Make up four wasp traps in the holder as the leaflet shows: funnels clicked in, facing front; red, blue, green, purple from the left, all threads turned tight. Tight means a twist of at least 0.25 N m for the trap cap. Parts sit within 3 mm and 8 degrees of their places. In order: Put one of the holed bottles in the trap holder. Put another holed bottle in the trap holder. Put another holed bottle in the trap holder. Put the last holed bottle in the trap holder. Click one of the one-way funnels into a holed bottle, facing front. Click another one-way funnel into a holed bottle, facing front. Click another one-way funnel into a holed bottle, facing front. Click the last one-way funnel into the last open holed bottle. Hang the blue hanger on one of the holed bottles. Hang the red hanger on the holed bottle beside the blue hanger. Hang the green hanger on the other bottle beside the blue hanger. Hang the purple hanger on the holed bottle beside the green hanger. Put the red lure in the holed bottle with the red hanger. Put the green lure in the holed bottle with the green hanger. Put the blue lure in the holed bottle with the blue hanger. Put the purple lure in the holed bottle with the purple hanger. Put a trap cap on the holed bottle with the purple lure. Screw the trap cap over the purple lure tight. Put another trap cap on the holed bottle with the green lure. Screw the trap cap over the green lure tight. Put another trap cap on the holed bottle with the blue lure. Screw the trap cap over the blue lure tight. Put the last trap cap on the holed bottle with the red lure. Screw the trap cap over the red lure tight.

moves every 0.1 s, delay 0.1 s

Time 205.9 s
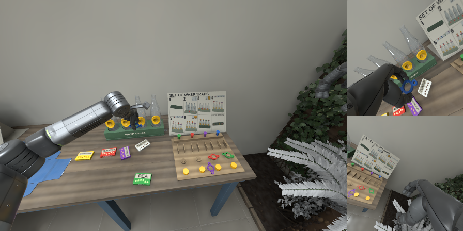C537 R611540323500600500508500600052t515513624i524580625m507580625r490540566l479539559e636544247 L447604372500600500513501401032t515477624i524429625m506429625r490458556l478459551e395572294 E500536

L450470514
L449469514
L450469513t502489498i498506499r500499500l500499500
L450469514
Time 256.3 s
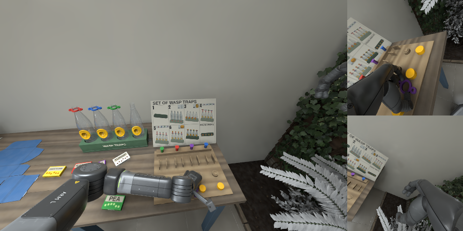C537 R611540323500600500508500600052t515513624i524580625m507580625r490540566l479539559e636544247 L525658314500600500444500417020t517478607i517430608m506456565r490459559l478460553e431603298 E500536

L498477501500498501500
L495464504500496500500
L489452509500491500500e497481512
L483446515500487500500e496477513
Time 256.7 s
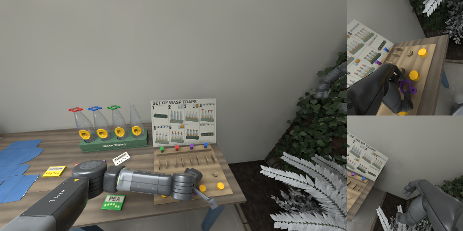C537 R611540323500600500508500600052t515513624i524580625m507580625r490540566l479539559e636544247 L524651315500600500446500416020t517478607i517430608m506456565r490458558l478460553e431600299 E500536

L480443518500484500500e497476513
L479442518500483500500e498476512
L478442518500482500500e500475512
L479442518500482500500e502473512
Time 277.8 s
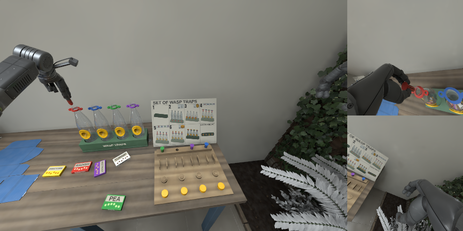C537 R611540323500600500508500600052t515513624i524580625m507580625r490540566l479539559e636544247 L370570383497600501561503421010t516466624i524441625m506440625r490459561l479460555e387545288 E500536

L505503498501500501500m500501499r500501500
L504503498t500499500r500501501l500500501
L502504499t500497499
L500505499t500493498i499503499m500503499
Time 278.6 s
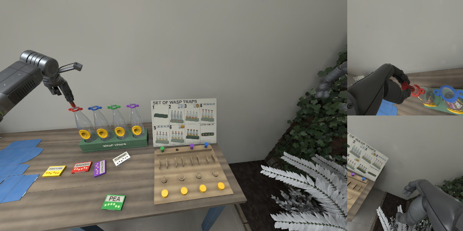C537 R611540323500600500508500600052t515513624i524580625m507580625r490540566l479539559e636544247 L371574383496600502561504421009t516465624i523441625m506440625r490459560l478460554e385548286 E500536

L499506499
L500505499l500499498
L500505499t500494499
L500505499t500495499m500503499
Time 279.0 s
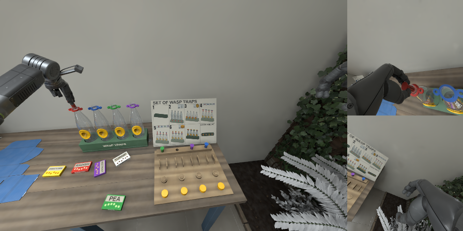C537 R611540323500600500508500600052t515513624i524580625m507580625r490540566l479539559e636544247 L371577383496600502561504421009t516465624i523441625m506441625r490458557l479459552e385549286 E500536

L500506499i500502499
L500505499t500497499i500501499m500502499r500500501l501501501
L500505499t500498499r500500502l501501502
L499505499m500501499r500501503l501501503
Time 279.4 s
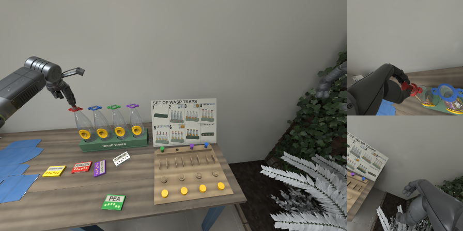C537 R611540323500600500508500600052t515513624i524580625m507580625r490540566l479539559e636544247 L372579383496600502561504421010t516466624i524441625m506440625r490458558l479459552e385550286 E500536

Lt500496499m500502499
Lt501492498i499503499m500504498l500500501
L500499499t501490497i499504499m500505498r499499498l500499498
Lt501490497i499505499m500506498
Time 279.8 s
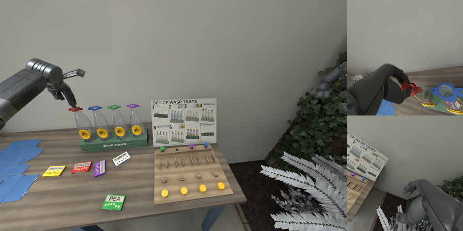C537 R611540323500600500508500600052t515513624i524580625m507580625r490540566l479539559e636544247 L371580383496600502561504421009t516465624i524441625m506440625r490459560l479460555e384551285 E500536

Lr500499497
Lt500495499i500502499m500503499r500501500
Lt499500500i500499500m500499500r500501502l500501501
Lt500501500
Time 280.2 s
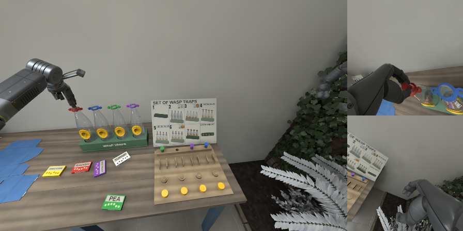C537 R611540323500600500508500600052t515513624i524580625m507580625r490540566l479539559e636544247 L371581383496600502561504421009t516465624i524441625m506440625r490459558l479459553e384551285 E500536

Lt500502500i500498500m500498500
L500500499t500502500i500497500m500498500
Lt500503500i500497500m500497500
Lt500509500i500491500m500492500r500500502l500500502
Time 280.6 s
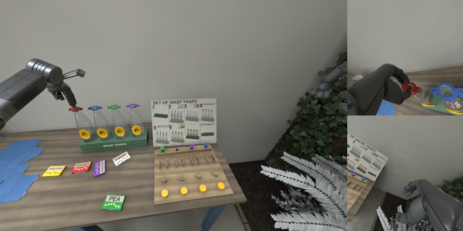C537 R611540323500600500508500600052t515513624i524580625m507580625r490540566l479539559e636544247 L371581383496600502561504421014t515467624i524439625m506438625r490459560l478460554e384551285 E500536

Lt500509500m500492500r500501504l501501504
Li500494500r500501504
Li500497500l501501503
Lr500500502l500500502
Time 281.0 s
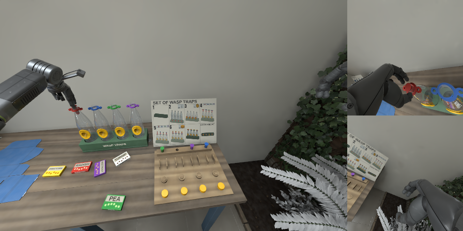C537 R611540323500600500508500600052t515513624i524580625m507580625r490540566l479539559e636544247 L371581383496600502561504421032t515476624i524430625m506430625r490460564l479461558e384551285 E500536

Lr500500502
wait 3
L500500499
hold
hold
L499493499
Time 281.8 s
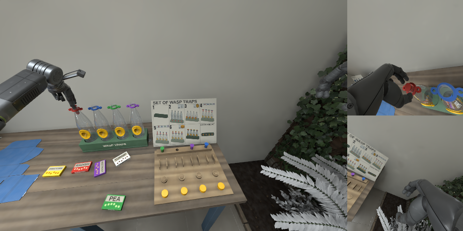C537 R611540323500600500508500600052t515513624i524580625m507580625r490540566l479539559e636544247 L372581383496600502561504421033t515477624i524429625m506429625r490460566l479461559e384551285 E500536

L499482498
L507473498t500504500i500497500m500496500e504486503
L520471496
L537475493
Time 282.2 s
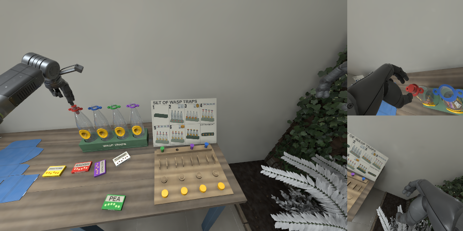C537 R611540323500600500508500600052t515513624i524580625m507580625r490540566l479539559e636544247 L373574383496600502561504421036t515479624i524428625m506427625r490460566l479461559e385548286 E500536

L551480491
L559485490
L561488490e509493509
L561489489e511492510
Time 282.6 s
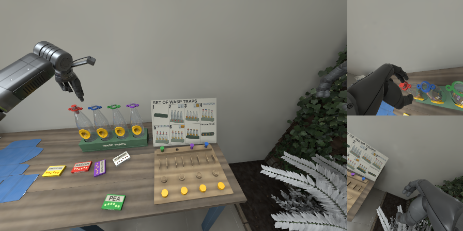C537 R611540323500600500508500600052t515513624i524580625m507580625r490540566l479539559e636544247 L392567380495600502561504421040t515481624i524426625m506425625r490460566l479461559e386545287 E500536

L562490489499500499500e514490511
L562493489
L561495489
L561497489
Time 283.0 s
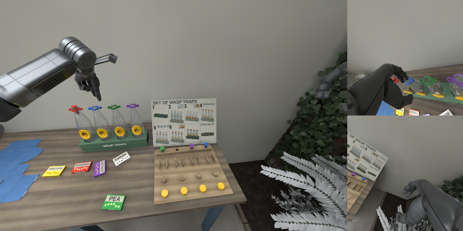C537 R611540323500600500508500600052t515513624i524580625m507580625r490540566l479539559e636544247 L415565376496600501561504421040t515481624i524426625m506425625r490460566l479461559e391542291 E500536

L562502489
L559511490499500499500
L556521490e523506516
L549533491e520510514
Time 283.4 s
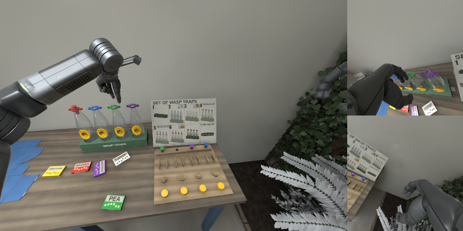C537 R611540323500600500508500600052t515513624i524580625m507580625r490540566l479539559e636544247 L438567372496600501561503421040t515481624i524426625m506425625r490460566l479461559e400542298 E500536

L541543492500500499500e515516511
L534550494
L530554494
L529554494
